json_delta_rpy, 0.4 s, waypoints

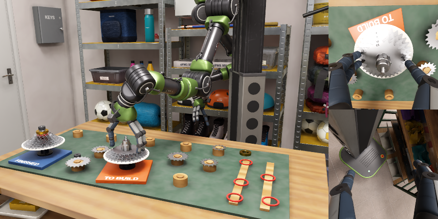R 92 -142 844, -4 56 -82, 63 66 42, 126, tips 0 -75 146, 12 74 147, -12 74 147. L 498 612 998, -1 0 -100, 85 -53 -1, 98, tips 0 59 145, 12 -57 147, -12 -57 147. Base. Camera 427 1541 1352, -6 -97 -24, -100 7 -2

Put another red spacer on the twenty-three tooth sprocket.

{"right": {"position": {"x": -0.3, "y": 0.0, "z": 0.1}, "rotation": {"roll": 0.0, "pitch": -0.7, "yaw": 0.4}, "index": {"index_x": 0.0, "index_y": -0.1, "index_z": 0.0}, "middle": {"middle_x": 0.0, "middle_y": -0.1, "middle_z": 0.0}}, "left": {"position": {"x": -37.8, "y": 32.7, "z": 60.0}, "rotation": {"roll": 0.1, "pitch": 0.0, "yaw": 0.0}, "grip": 0.64, "thumb": {"thumb_x": 0.0, "thumb_y": -13.0, "thumb_z": 0.0}, "index": {"index_x": 0.0, "index_y": 12.0, "index_z": 0.0}, "middle": {"middle_x": 0.0, "middle_y": 12.0, "middle_z": 0.0}}, "base": {"forward": 0.2, "left": -0.2, "turn_left": 0.0}}
